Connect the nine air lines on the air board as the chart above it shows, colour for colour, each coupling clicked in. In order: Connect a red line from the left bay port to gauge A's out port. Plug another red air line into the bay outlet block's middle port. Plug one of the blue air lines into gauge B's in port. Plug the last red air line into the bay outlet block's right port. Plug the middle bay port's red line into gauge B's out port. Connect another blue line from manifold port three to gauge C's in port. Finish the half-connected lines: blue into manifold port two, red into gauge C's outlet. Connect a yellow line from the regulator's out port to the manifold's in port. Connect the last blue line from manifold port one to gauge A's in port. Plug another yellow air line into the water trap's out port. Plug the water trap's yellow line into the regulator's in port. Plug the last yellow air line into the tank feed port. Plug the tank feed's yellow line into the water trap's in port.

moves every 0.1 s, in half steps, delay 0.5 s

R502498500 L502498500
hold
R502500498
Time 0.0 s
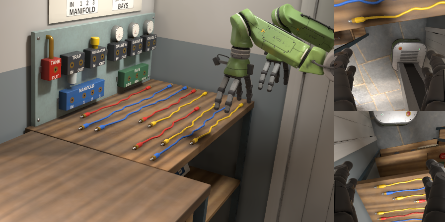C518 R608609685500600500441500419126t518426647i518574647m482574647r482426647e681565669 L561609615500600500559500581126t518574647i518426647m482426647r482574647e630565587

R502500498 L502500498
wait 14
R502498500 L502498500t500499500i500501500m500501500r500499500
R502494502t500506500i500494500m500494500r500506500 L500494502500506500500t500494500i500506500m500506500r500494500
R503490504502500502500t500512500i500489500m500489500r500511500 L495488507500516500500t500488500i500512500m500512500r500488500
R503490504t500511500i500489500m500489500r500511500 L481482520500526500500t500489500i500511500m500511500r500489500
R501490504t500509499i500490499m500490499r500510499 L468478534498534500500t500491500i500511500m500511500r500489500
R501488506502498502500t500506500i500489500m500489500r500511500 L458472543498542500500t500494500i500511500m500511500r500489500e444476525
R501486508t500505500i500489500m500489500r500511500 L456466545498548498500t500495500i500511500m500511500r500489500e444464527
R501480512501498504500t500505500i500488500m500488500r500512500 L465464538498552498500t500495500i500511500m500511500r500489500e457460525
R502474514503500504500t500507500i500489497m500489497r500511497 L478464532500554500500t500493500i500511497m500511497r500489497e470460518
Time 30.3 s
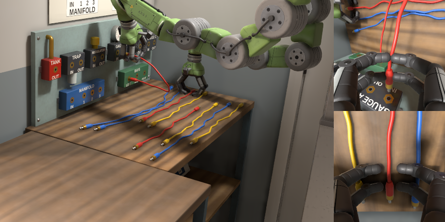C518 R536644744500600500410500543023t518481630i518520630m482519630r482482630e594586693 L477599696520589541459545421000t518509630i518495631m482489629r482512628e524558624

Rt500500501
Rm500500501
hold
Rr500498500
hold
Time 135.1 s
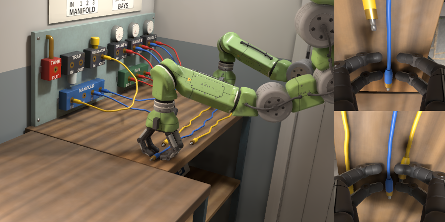C518 R564642710498600501403498525018t518481631i518515628m482518630r482481631e628593668 L505644576500600500589500455018t518517630i518483630m482483630r482517630e581593570

Ri500511508 Lt500496500i500505500
Lt500496500i500505500
Ri500512508m500504502 Lt500496500i500505500
Lt500496500i500505500
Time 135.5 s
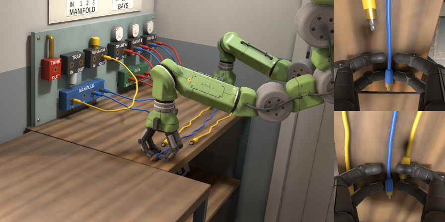C518 R564642710498600501403497525020t518481630i518517630m482519631r482481631e628593668 L505644576500600500589500455008t518513630i518489630m482486631r482513631e581593570

Lt500496497i500507496m500507497r500493497
Ri500513508 Lt500489491i500518487m500519489r500481489
Lt500482485i500527477m500527480r500473480
Lt500480485i500529476m500528479r500472479
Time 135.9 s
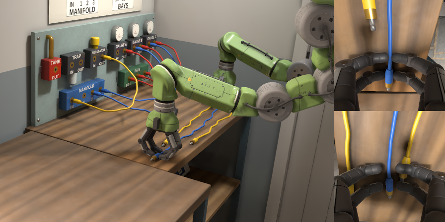C518 R564642710497600501403497525021t518481631i518518630m482519631r482481631e628593668 L505644576500600500589500455003t518510631i518491631m482485631r482515631e581593570

Rm500503501 Lt500481486r500474480
Ri500514508 Lr500474481
hold
hold
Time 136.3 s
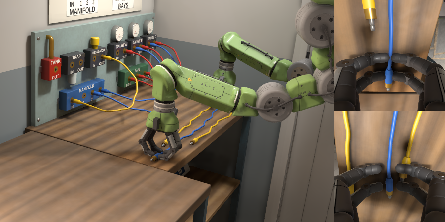C518 R564642710497600501403497525021t518481631i518518630m482519631r482481631e628593668 L505644576500600500589500455001t519509630i518493630m482488629r482512629e581593570

hold
Ri500515508
Rm500502501
hold
R502520500495500493500
R502514500491500495500i500516508
R504508499486502498500m500501501
R508502497484506498500
R519500494486512498500i500511505m500498499
R530494490494518499500i500499499
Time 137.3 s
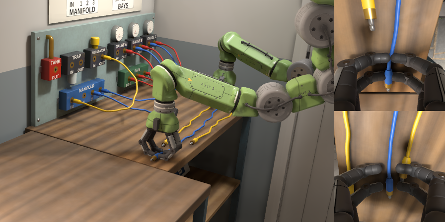C518 R564642710497600500403497524021t518481631i518518630m482520631r482481631e628593668 L505645576500600500589500455000t519509629i518494629m482488629r482511628e581593570

R536496486500522500500i500489494
R534496486500520500500i500488493
R521496491504514497500i500491495
R505492495511506493500
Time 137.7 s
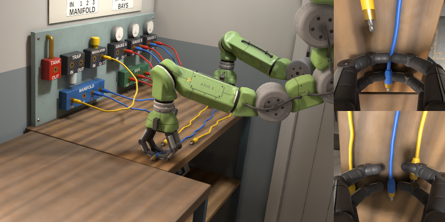C518 R565642709497600491403499526033t518481631i518530637m482521632r482481631e628591670 L505645576500600499589499455000t519509629i518494629m482488629r482511628e581593570

R495490495513502494500
R493490495513500494500
R497492496511500495500
hold
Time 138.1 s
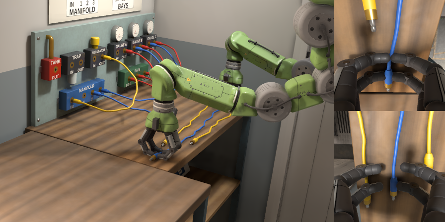C518 R571641707495599489408500540027t518481631i518524633m482520631r482481631e634590666 L505645576500600500589500455000t519509629i518494629m482488629r482511628e581593570

hold
hold
hold
hold
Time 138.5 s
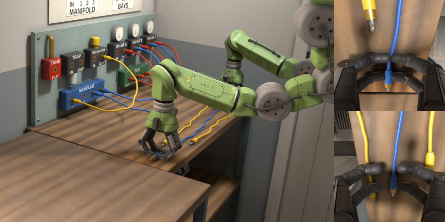C518 R571639706499600498410500543023t518481631i518520631m482520631r482481631e634590664 L505645576500600499589499455000t519509629i518494629m482488629r482511628e581593570

hold
R502502500
hold
hold
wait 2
